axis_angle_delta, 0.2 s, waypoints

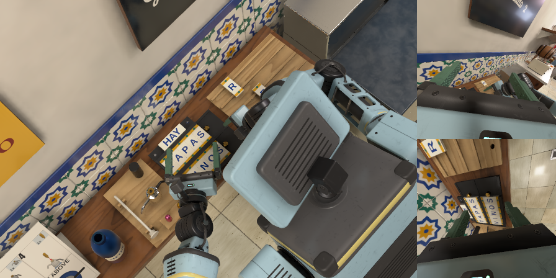R 462 -23 130, 37 22 -90, -93 4 -37, 79. L 429 153 405, 72 -69 -12, -68 -73 10, 110. Base. Camera -101 394 1887, 33 -18 -93, -72 -69 -12

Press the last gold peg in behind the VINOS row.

right position: -1.0 -0.6 1.9; rotation: 0.45 -0.90 0.00 6.7
left position: 0.0 0.0 0.0
base: 0.0 0.0 0.0
